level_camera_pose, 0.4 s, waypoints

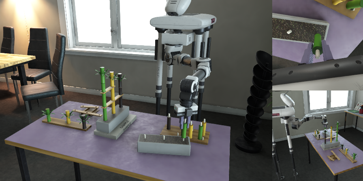R 247 608 1093, -1 100 0, 97 1 23, 23. Base. Camera 761, 0 35 94, 100 1 0
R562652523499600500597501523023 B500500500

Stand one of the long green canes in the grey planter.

R561657523499600500597501523000
